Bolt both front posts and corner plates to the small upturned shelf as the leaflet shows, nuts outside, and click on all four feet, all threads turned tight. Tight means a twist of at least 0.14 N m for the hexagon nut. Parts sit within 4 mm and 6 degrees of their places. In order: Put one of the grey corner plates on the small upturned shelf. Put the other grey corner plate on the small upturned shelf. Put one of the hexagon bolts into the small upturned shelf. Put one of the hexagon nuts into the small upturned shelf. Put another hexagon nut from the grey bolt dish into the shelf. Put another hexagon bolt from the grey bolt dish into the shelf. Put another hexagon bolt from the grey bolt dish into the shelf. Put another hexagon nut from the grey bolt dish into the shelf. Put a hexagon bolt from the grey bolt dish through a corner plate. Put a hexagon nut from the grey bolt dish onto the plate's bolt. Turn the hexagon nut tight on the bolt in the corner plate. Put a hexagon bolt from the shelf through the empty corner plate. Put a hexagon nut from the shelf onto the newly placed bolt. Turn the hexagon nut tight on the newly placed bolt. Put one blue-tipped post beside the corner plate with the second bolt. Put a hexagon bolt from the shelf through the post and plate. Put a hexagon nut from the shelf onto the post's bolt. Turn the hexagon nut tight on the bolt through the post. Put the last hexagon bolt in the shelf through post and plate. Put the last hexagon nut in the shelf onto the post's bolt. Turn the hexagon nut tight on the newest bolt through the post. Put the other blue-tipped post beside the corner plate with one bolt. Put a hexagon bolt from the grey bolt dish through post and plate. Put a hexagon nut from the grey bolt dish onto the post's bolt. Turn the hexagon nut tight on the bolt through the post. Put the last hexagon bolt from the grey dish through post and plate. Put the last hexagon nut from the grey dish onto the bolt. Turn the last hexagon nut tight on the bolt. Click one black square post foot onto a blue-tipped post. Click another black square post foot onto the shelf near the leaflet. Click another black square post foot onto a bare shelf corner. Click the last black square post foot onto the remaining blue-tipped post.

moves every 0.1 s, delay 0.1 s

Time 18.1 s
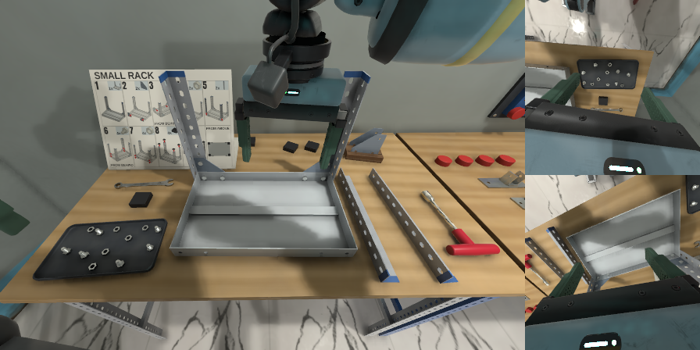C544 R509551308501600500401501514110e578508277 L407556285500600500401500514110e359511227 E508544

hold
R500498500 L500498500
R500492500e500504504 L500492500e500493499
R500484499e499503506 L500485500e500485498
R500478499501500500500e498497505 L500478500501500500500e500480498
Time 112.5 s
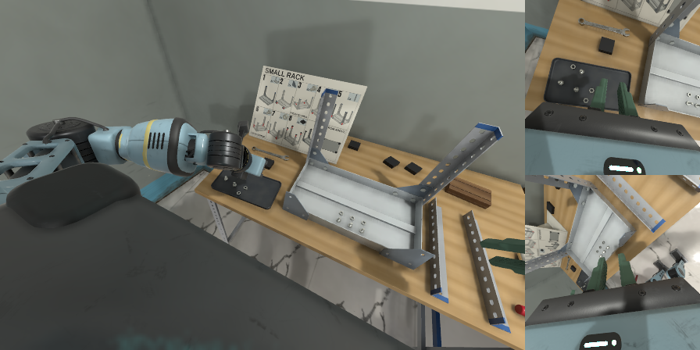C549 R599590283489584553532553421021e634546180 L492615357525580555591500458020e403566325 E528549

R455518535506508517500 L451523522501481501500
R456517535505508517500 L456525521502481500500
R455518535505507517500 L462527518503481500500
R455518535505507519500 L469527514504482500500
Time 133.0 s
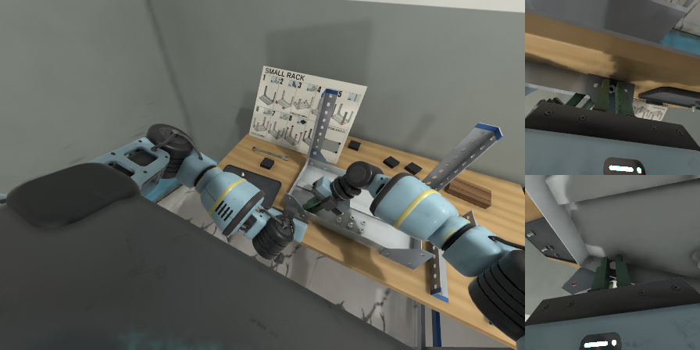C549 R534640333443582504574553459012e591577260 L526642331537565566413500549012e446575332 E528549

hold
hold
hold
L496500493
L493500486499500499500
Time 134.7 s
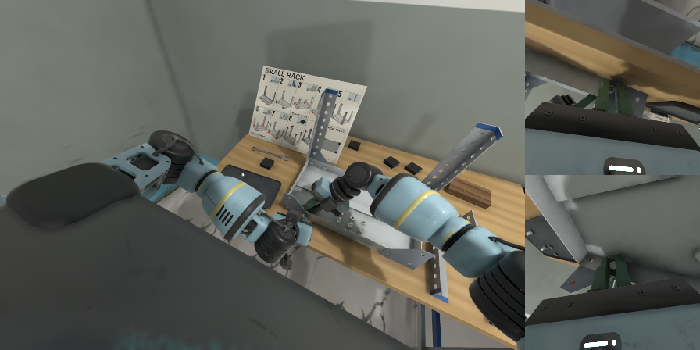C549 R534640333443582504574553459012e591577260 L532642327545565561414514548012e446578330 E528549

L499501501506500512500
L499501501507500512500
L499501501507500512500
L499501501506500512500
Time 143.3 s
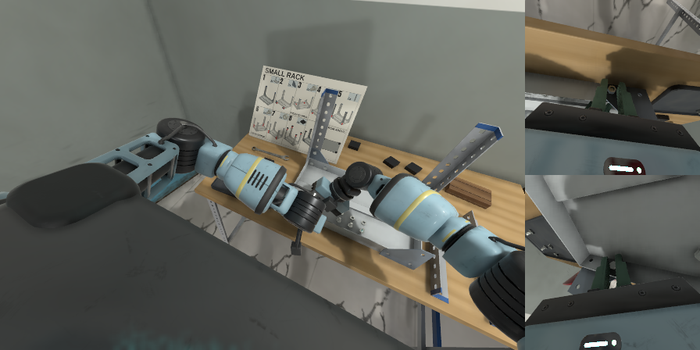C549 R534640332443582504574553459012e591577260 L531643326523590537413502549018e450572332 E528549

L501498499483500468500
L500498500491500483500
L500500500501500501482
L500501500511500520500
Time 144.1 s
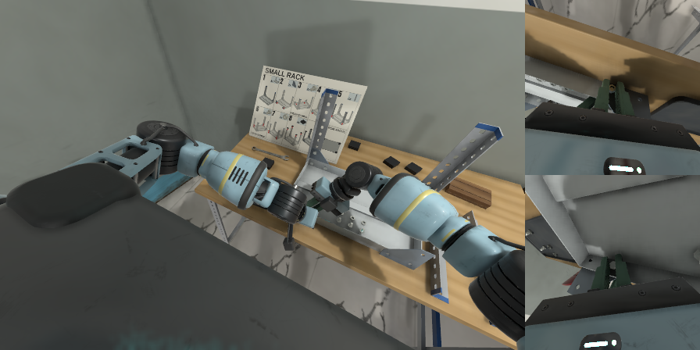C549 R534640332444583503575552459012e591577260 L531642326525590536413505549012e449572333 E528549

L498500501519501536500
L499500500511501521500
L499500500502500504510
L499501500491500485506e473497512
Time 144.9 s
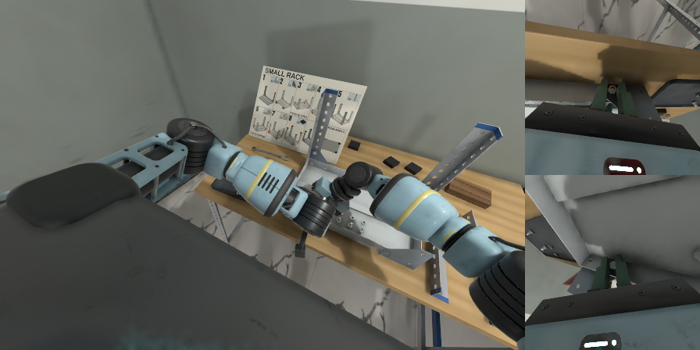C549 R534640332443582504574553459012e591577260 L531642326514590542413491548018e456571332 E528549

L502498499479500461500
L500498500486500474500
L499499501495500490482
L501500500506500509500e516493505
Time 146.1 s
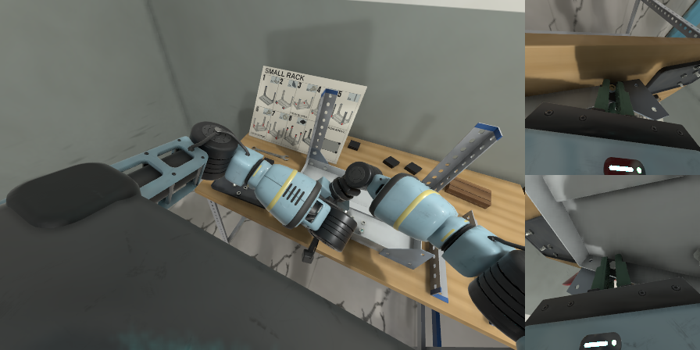C549 R534640333444582504574553459012e591577260 L531642327485580559422454543012e474570326 E528549

L500501500488500478506
L501501500481500466500
L501500500477500459500e417507516
L501499499476500457500
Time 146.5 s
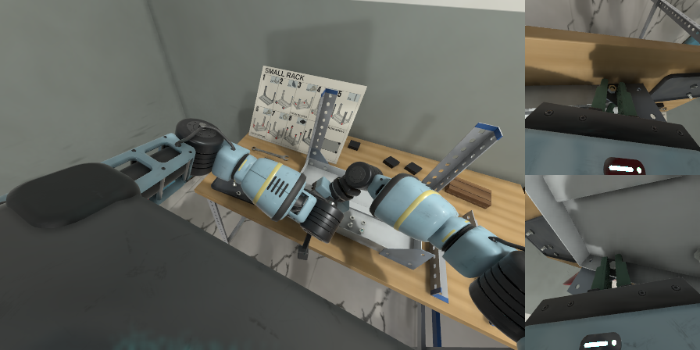C549 R534640332443582504574553459012e591577260 L531642327506588547414480548018e461570331 E528549

L502498499478500459500
L501498499482500465500e437514489
L500498500490500480500
L500499500499500497482
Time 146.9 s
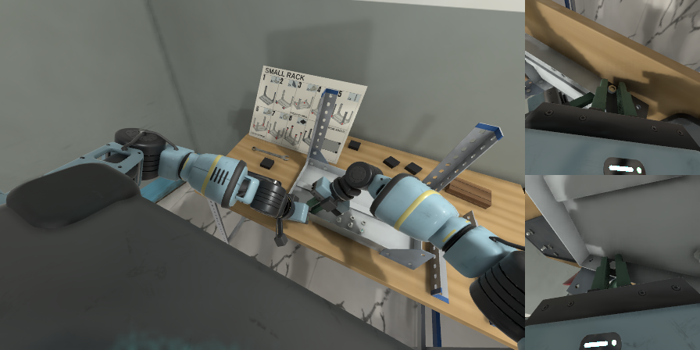C549 R534640332443582504574553459012e591577259 L532642326556581519422544544018e429576330 E528549

L501501500509500516500
L500502500516500531500
L499502501521500540500e578483507
L498502501524501543500
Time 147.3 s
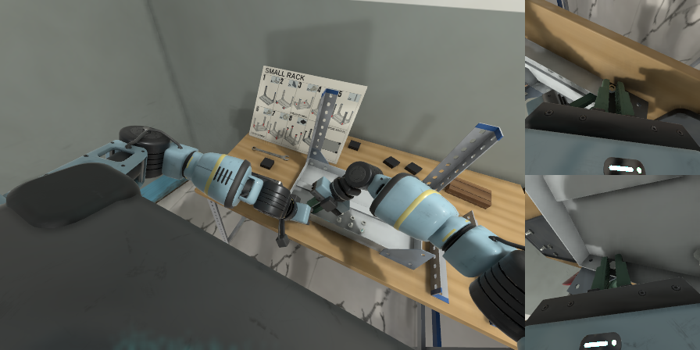C549 R534640332444583503575552459012e591577260 L532642326541587527415526547013e438574332 E528549

L498501501523501542500
L498500501520500538500e575496478
L499500500513500524500
L499500500504501508510
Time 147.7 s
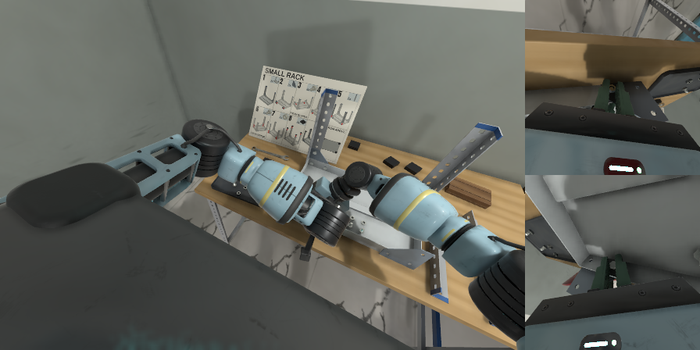C549 R534640333444583504575553459012e591577260 L531642327489582556420459544012e472570327 E528549

L499501500494501488506
L500501500485500472500
L501501500479500463500e425504520
L502499500477500458500
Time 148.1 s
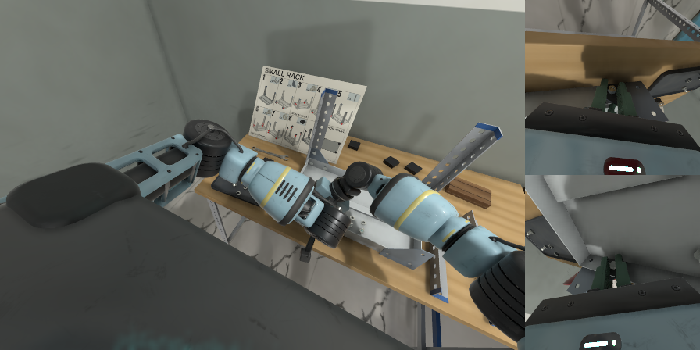C549 R534640332443582504574553459012e591577260 L531642327499586551416471546018e466570330 E528549

L502499499477500457500e414513501
L501499499478500460500
L500498499484500471500
L499499500493500486482
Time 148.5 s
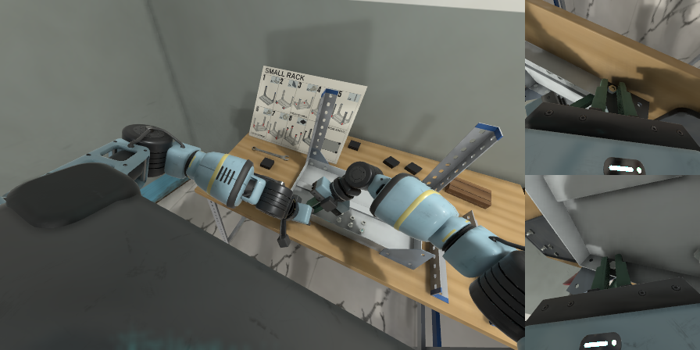C549 R534640333443582504574553459012e591577260 L532643326551583521419538545018e432575331 E528549

L500500500504500505500
L500501500513500523500e541488511
L500502500519500535500
L499502501522500542500e584483503
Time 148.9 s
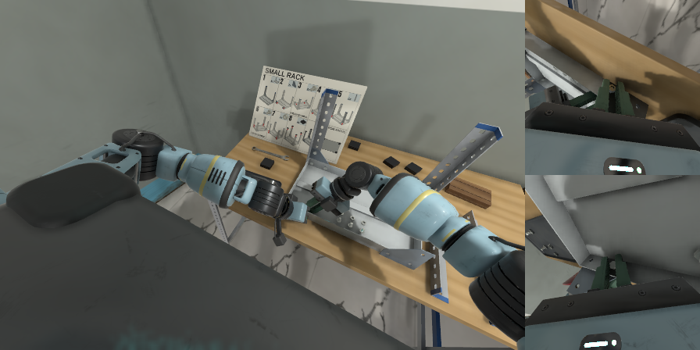C549 R534640332444583503575553459012e591577260 L532642326548584524418534546013e434575331 E528549

L499501501523501543500
L498501501522501541500
L498501501518501533500e564498479
L499500501510501518500
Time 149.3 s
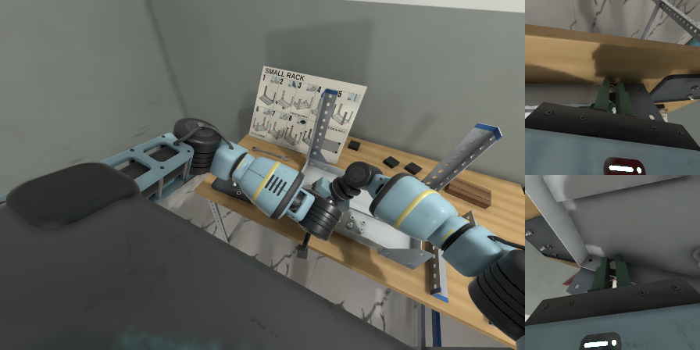C549 R534640333444583503575552459012e591577260 L531642327495585553417467546012e468570329 E528549

L500501500500500500510
L500501500490500482506
L500501500482500468500e438501521
L501500500478500460500
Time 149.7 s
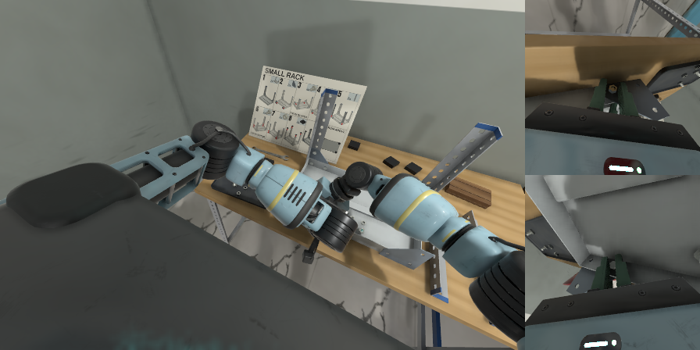C549 R534640333443582504574553459012e591577260 L531642327492583555419463545020e470570328 E528549

L502499499477500457500
L501499499478500458500e417515497
L501498499480500463500
L500498500488501477500
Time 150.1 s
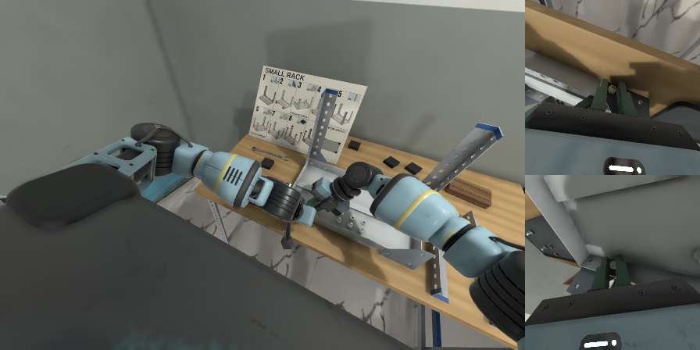C549 R534640332443582504574553459012e591577259 L532643326544586526416529546018e436574332 E528549

hold
L501500500499500498500
hold
hold
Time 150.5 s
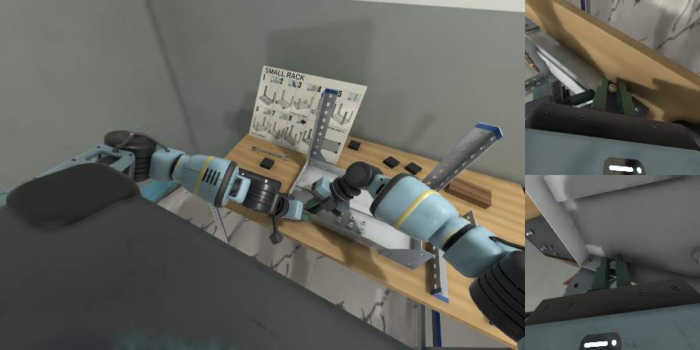C549 R534640333443582504574553459012e591577260 L532642326561577516425550542018e426576330 E528549

hold
L499502500508500515482
L498503501516500531500e554485512
L499502500521500540500
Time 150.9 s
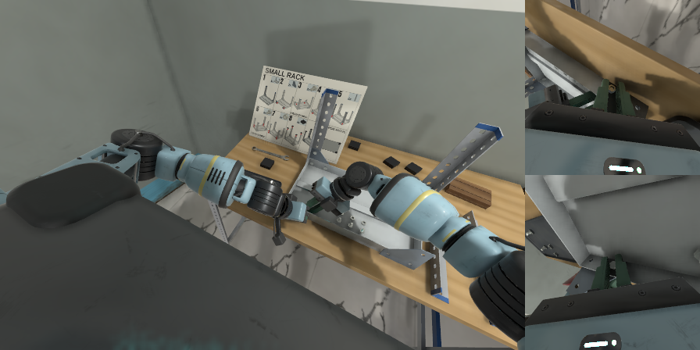C549 R534640332444583503575553459012e591577260 L532642326550584522419536546013e430576330 E528549

L498502501524500543500
L498502501523501542500e586490488
L498501501521501539500
L498500501515500527500
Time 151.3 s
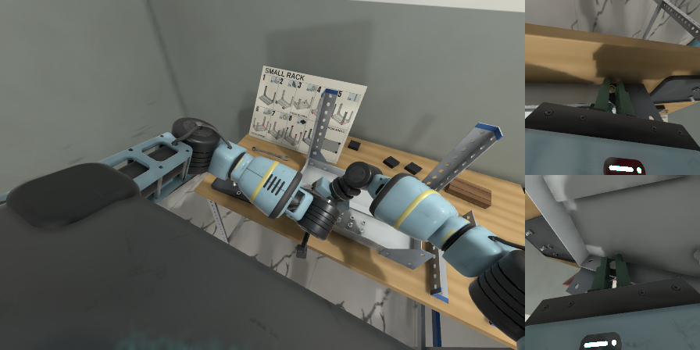C549 R534640333444583504575553459012e591577260 L531642327496585552417468546012e463570330 E528549

L499500500506500512510
L499501500495501492506
L501501500486501475500e453498519
L501501500480500464500
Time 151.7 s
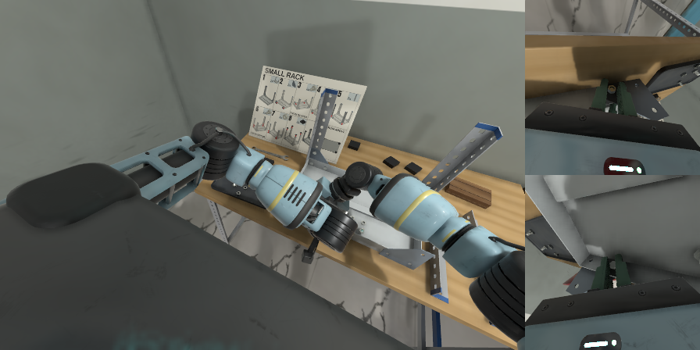C549 R534640333443582504574553459012e591577260 L531642327491583555420461545018e473570327 E528549

L502500499477500458500e415507514
L501499499477500457500
L502498499478500459500
L501498499483500468500e442514490
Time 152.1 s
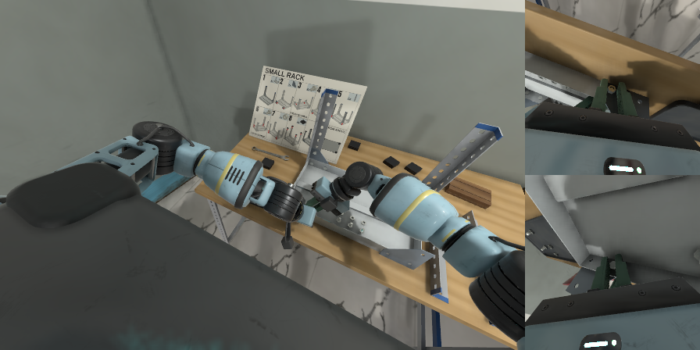C549 R534640333444582504574553459012e591577260 L532643327542587526416527547018e441573333 E528549

L500498500491500483500
L500500500501500501482
L500501500511500519500
L500502500518500533500e561484510
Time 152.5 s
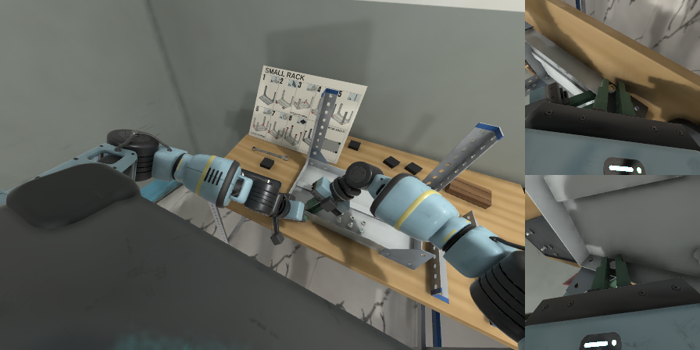C549 R534640332444582504574553459012e591577259 L532642326555581520421543544013e428576330 E528549

L499502501522500541500
L498502501523500543500
L498502501522501542500e584492484
L498501501519501536500
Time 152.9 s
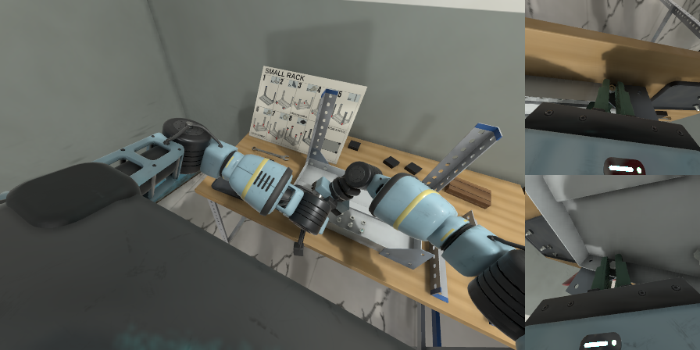C549 R534640333444583503575552459012e591577260 L531642327504588548415478547012e458571332 E528549

L499501501511501521500
L499501500502501504510
L499502500492500485506
L501502500483500470500e443500521
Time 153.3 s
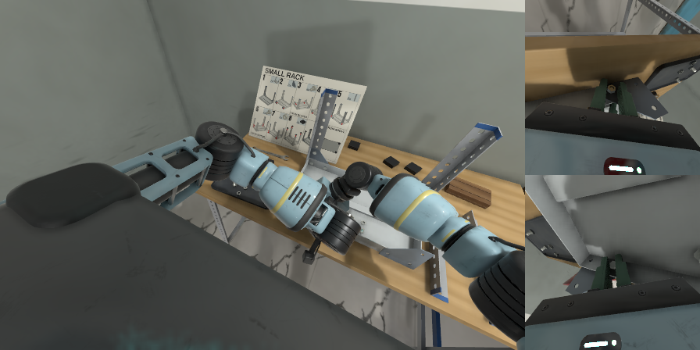C549 R534640333443582504574553459012e591577260 L531642327486580558422455543020e476570326 E528549

L501501500478500460500
L502499499477500456500e412510510
L501499499477500458500
L502498499479500461500
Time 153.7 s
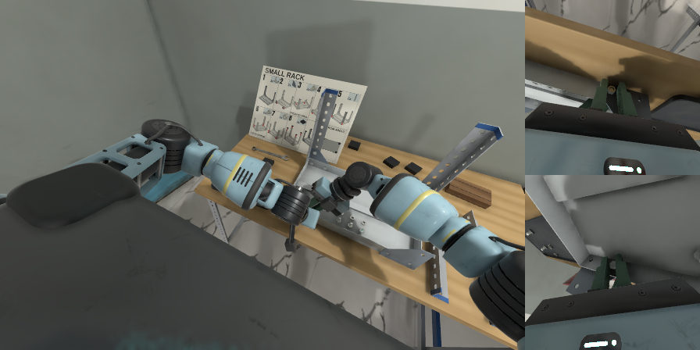C549 R534640332443582504574553459012e591577260 L532643327535588531414518548018e446572333 E528549

L500498500486500474500
L499499500495500490482
L500501500505500509500e517493506
L500502500514500526500
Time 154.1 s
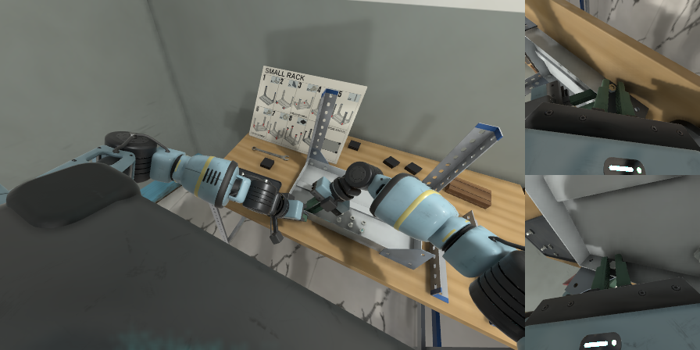C549 R534640333444582504574553459012e591577260 L532642326559579517423548543013e426577330 E528549

L499503500520500537500
L499502500523500542500e585485500
L498503501523501543500
L498502501522501541500
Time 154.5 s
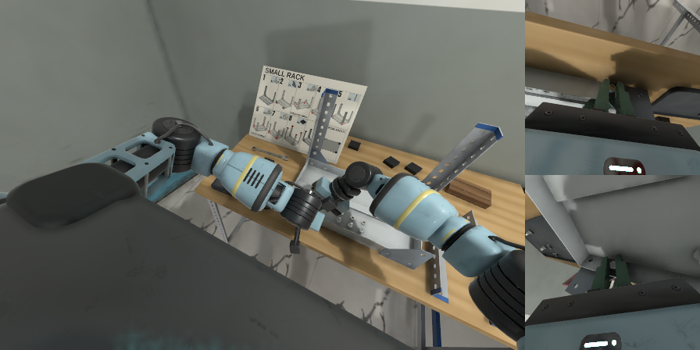C549 R534640333444583503575552459012e591577260 L531642327512589544413488548012e453571333 E528549

L498501501516500531500e558499480
L498501500507500515500
L499502500497501496510
L500502500488501478506
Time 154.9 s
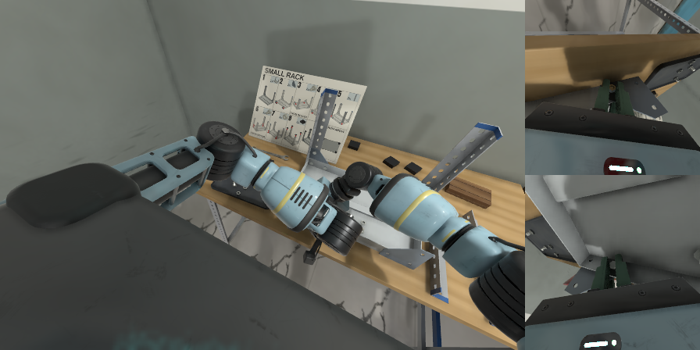C549 R534640332443582504574553459012e591577260 L531642327483578560423451542012e476569325 E528549

L500502500481500466500e433502521
L501500499477500459500
L502499499476500457500e413512506
L501499499477500459500
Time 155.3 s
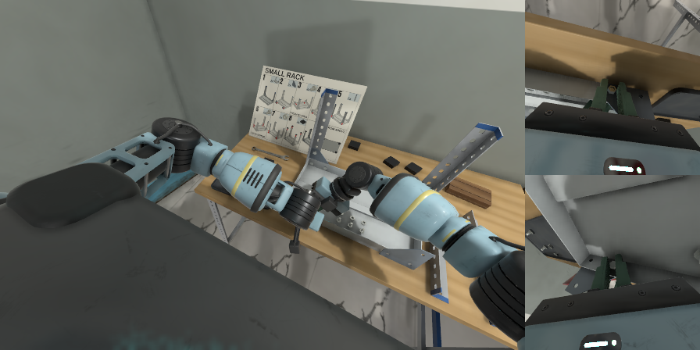C549 R534640332443582504574553459012e591577260 L531643327527590535413507549018e452571332 E528549

L501498500482500465500
L500498500490500480500
L500499500499500498482
L500501500509500517500e529489508
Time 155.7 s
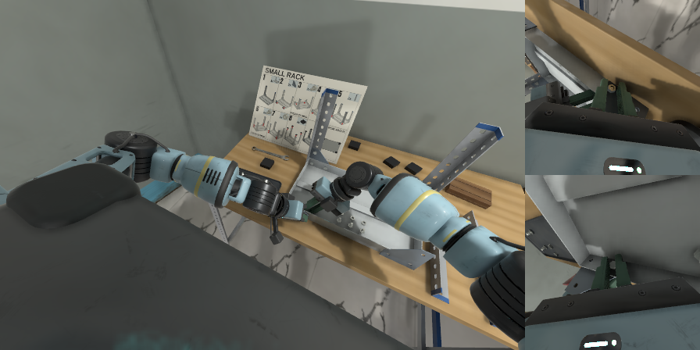C549 R534640332444582504574553459012e591577259 L532642326560578517424549542018e426576330 E528549

L500502500517500531500
L499503500521500539500e578483507
L498503501523500543500
L498503501523501542500
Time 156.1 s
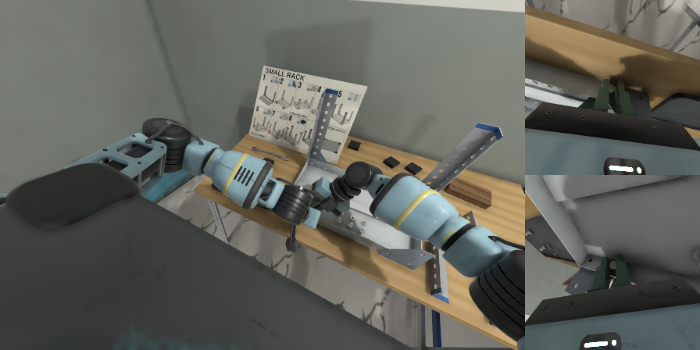C549 R534640332444583503575552459012e591577260 L531642327521590539412499548012e447571333 E528549

L498502501520501538500e574497477
L498501501512501524500
L499501500504501508510
L499502500493500489506
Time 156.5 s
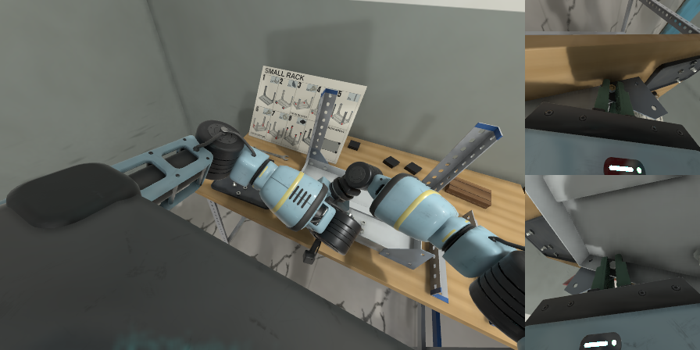C549 R534640333443582504574553459012e591577260 L531642327483578560424451542013e476569326 E528549

L500502500485500473500
L501502500479500462500e425504520
L501500499477500457500
L501498499477500457500
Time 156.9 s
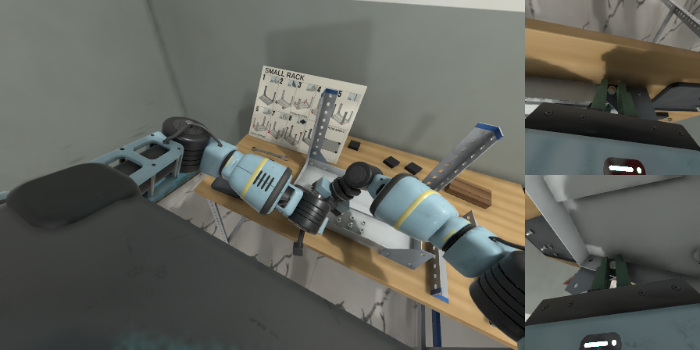C549 R534640332443582504574553459012e591577260 L531643327519590540413497549018e458570332 E528549

L501498499478500460500e424516492
L501498500485500471500
L500499500493500487482
L500500500503500506500
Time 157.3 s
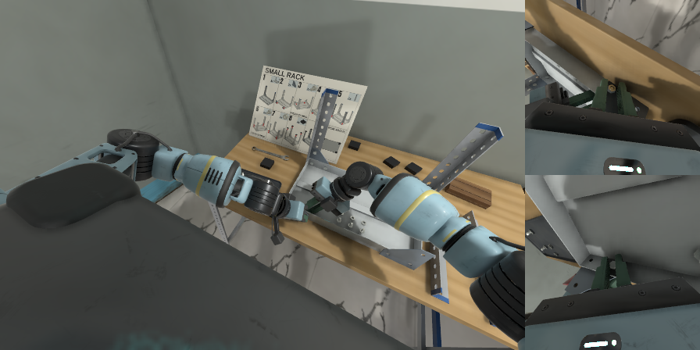C549 R534640332443582504574553459012e591577259 L532642326560578517424549542018e428576330 E528549

L500501501513500523500
L499502501519501535500e566483510
L499502501522501541500
L498502502524500543500
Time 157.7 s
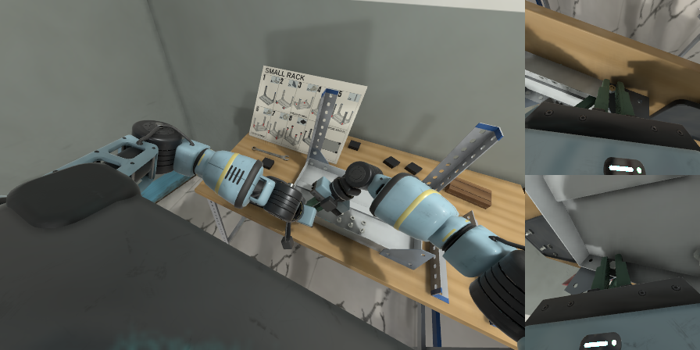C549 R534640332444583503575552459012e591577260 L531642327529590533413510549012e442572333 E528549

L498502501523500541500e583493481
L498501501518501533500
L499500501509501518500
L499501500500501500510
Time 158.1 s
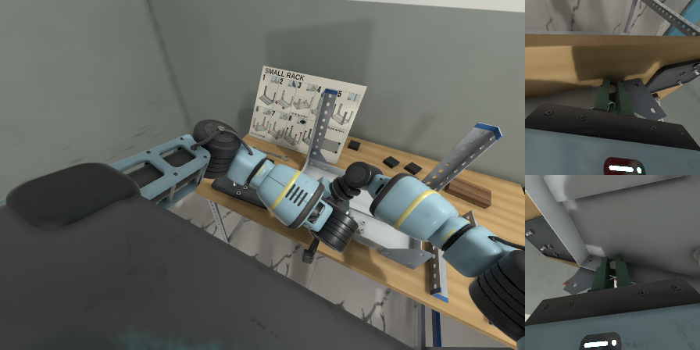C549 R534640333444582504574553459012e591577260 L531642327484579559423452542012e474569327 E528549

L500502500490500482506
L501501500482500468500e438501521
L501501500478500460500
L501499499477500457500e412511509
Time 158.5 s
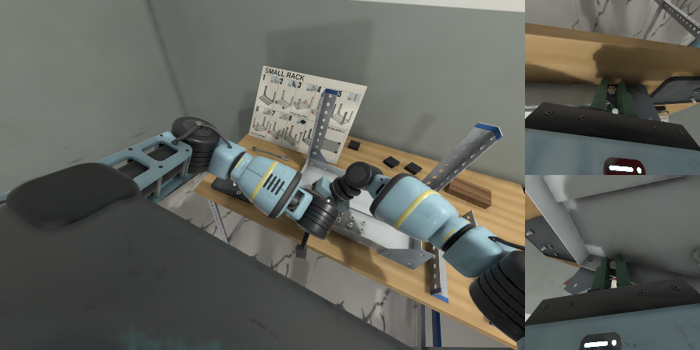C549 R534640333443582504574553459012e591577260 L531643327510589545414486548018e463569331 E528549

L501499499477500458500
L501498499480500463500
L500498500488500477500
hold
